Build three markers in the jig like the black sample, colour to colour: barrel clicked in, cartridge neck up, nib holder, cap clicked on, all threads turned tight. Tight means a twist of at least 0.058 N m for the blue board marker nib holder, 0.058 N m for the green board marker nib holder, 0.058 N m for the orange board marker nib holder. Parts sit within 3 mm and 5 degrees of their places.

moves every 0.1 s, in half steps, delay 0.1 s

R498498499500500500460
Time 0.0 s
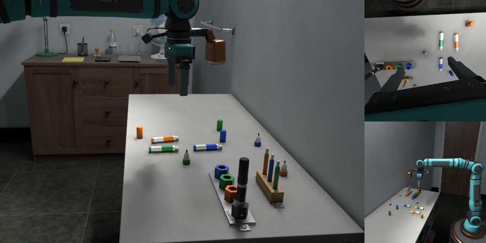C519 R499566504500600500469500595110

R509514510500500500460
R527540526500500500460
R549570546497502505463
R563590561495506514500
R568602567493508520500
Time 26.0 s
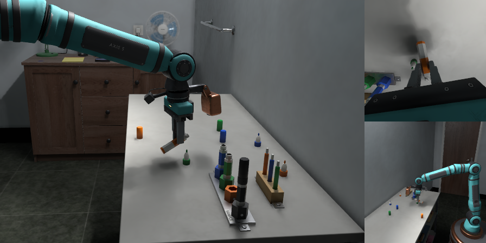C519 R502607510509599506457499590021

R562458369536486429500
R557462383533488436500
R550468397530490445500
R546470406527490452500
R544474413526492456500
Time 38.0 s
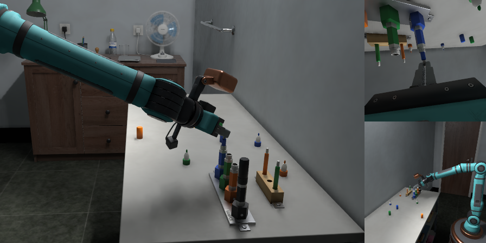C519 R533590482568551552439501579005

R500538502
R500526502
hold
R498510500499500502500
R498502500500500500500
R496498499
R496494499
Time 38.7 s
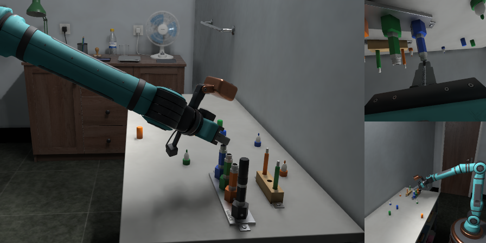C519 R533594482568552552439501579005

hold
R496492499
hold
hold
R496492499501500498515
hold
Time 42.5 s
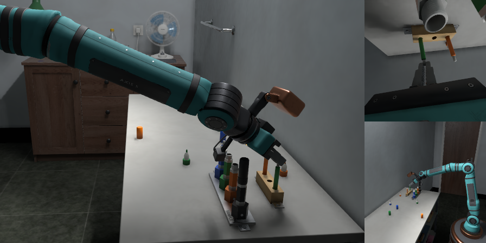C519 R564596456570565529461500592006

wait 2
R496462501
R495426503
R475394508
R451388517500498500500
R420394526500494500500
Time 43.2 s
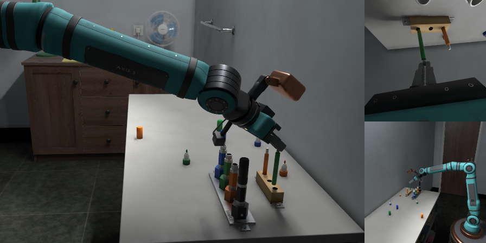C519 R562585457570565529461500592005

R396404537500492500500
R385424541500490500500
R389444542500492500500
R412478535500494500500
R440506525
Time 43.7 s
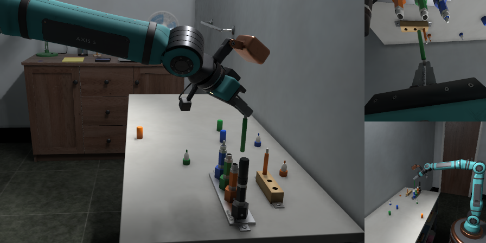C519 R541567465568565533456500590005

R468516514
R487510505500498502500
hold
hold
hold
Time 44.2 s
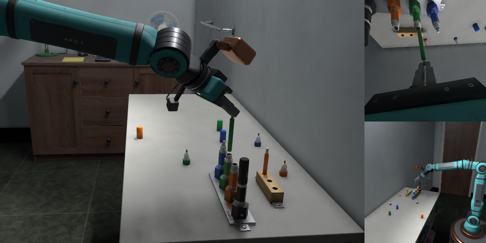C519 R535570467567566534455500589005

R496502501
R496506501
R496512501498500499500
R498516499
R498512499
R498506499500500500500
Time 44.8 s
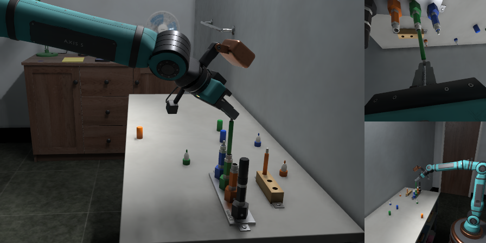C519 R535572467568566534455501589005

hold
hold
R498518500
R498538500
R498566500
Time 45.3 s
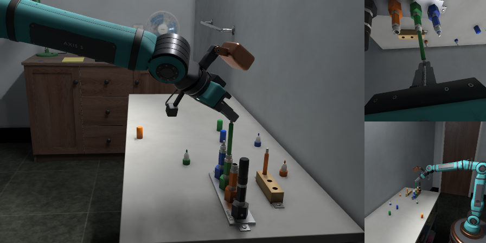C519 R535573467568565534455501589005

R500584502
R500590502
R502586501
R502578501499500504500
R502566501
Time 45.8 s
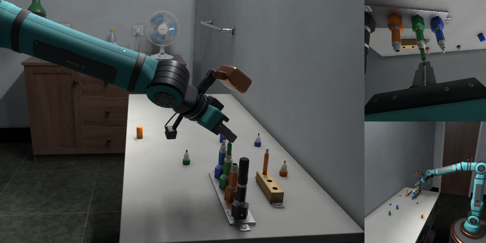C519 R535588467568565534455501589005

R500554502
R500538502
R501528504
R500518502
R499512502
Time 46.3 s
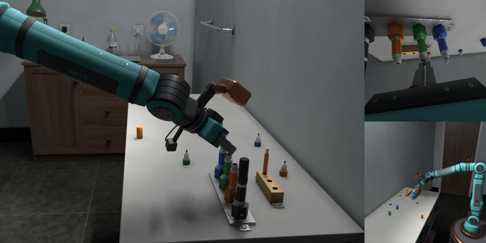C519 R535594467568565534455501589005

R496504501499500502500
R496498499500500502500
R494494500500500500500
hold
hold
hold
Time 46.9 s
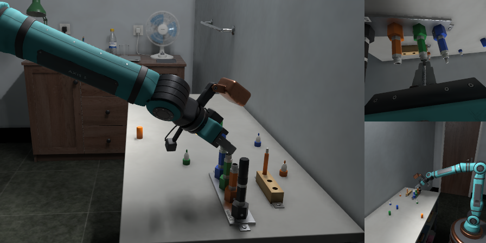C519 R535594467568565534455501589005

R496494499500500500515
hold
hold
hold
hold
R498496500
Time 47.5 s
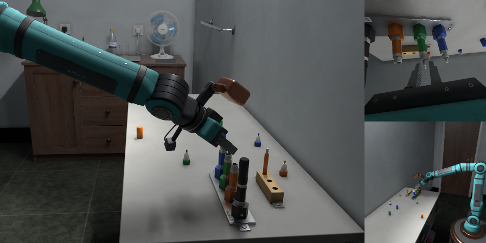C519 R535593467568565534455501589020

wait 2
R518480508503496497500
R543464514506492492506
R573468521510486483500
R593484524513480476500
R588506523513482478500
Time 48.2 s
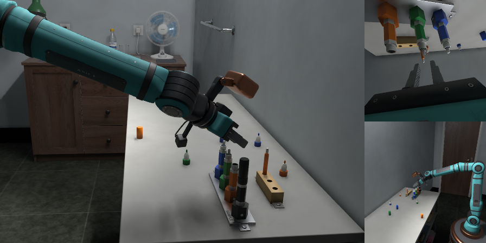C519 R545589470570558542449500586026

R573516519510486483500
R542512512
R518504506
hold
hold
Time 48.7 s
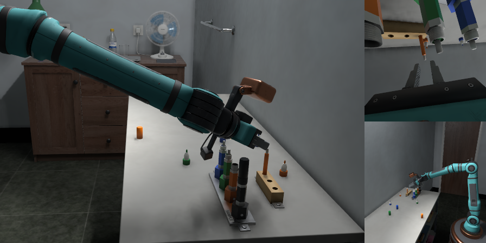C519 R555592472571551549444500583026

hold
R511508510
R521514517
R528520522
R525518518
R518512514
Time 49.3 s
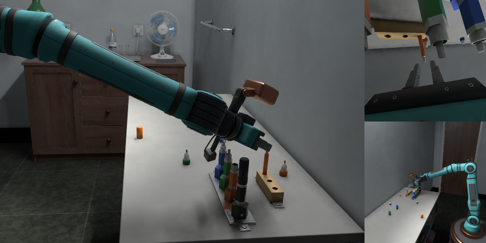C519 R558595475571551548444500583026

R511506510
R506502507
hold
hold
R498498500500500500474
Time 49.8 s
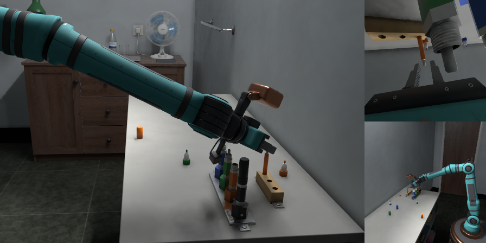C519 R561596476571551548444500583026

hold
hold
hold
hold
hold
R498458500
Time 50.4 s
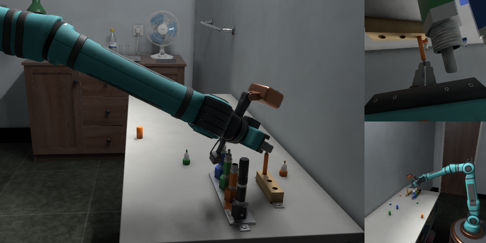C519 R561596476571551549444500583005

R495420497
R479390481500502500500
R457386459500504500500
R432394435500510500500
R415406416500514500500
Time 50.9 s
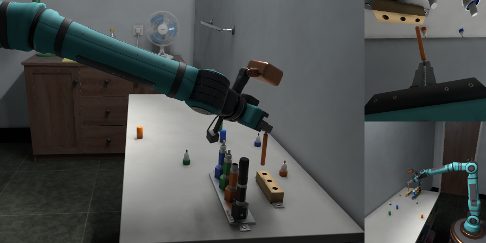C519 R557579472572551548445500583005

R407426408500514500500
R407448410500514500500
R424482428
R446510450498506500500
R473520474
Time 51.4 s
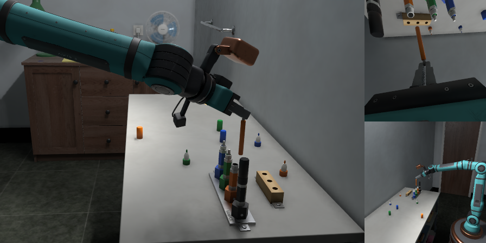C519 R538568453576550541453500588005

R487512489
hold
hold
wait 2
R498502500500500502500
R498506500
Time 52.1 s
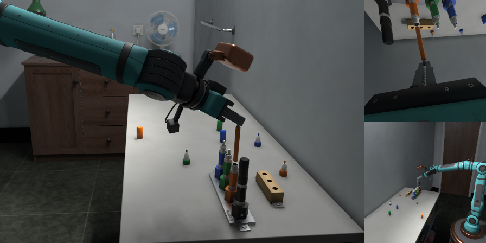C519 R537570452576551540453500588005

R498514500499500502500
R498516500
R498512500
R498506500
hold
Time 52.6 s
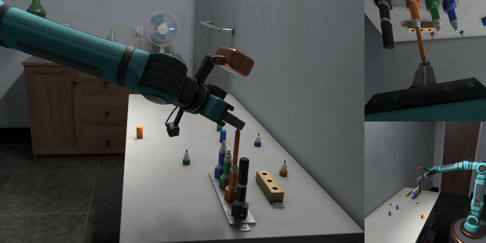C519 R537573452575552540453500588005

hold
R496518501
R498538500
R498564500
R500578500500500502500
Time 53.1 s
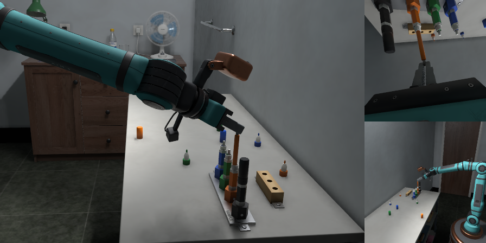C519 R537577452576552540453500588005

R500582500
R500578500
R500570502
R500560502499500504500
R499546502
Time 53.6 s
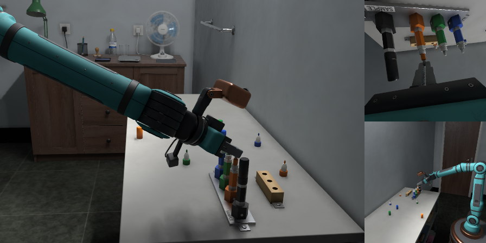C519 R537591452576552540453500588005

R500532502
hold
hold
R498510500
R496504501500500502500
R496498499500500500500
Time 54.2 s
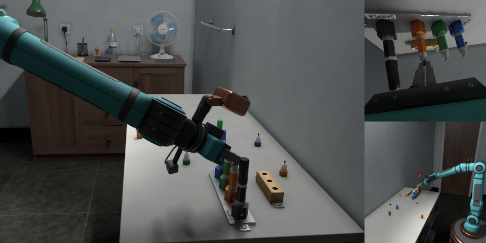C519 R537594452576552540453500588005

R494494500
hold
hold
R496494499500500500515
hold
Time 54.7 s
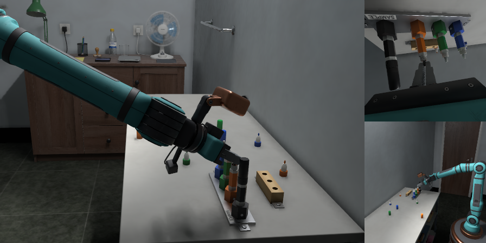C519 R537594452576552540453500588005

hold
hold
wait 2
R507474521498498499500
R519454545492494500524
R534454586473484501500
